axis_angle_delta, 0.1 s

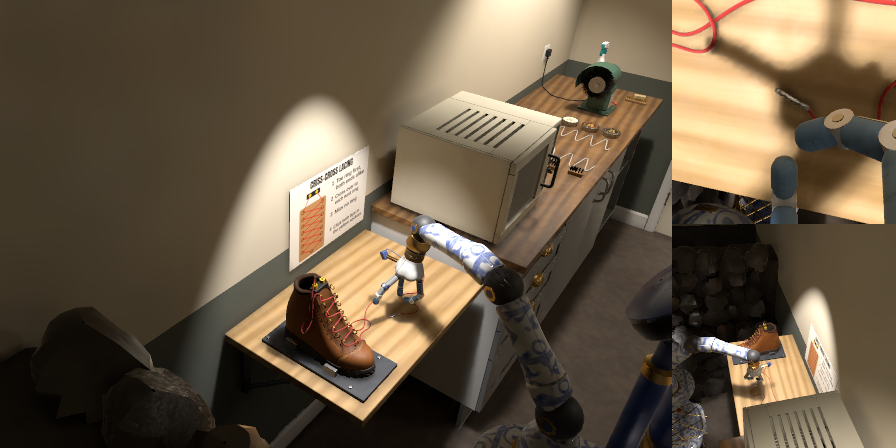R 576 -217 870, 11 17 -98, -53 -83 -20, 67, tips 0 -90 139, 15 8 133, -15 9 133. Base. Camera 121 1125 2038, 38 -75 -54, -87 -48 5

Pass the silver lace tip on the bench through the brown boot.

position: 0.0 0.1 -1.6; gripper: 7.2; thumb: 0.0 -0.8 -0.4; index: 0.0 0.0 0.0; middle: 0.0 0.0 0.0
base: 0.0 0.0 0.0
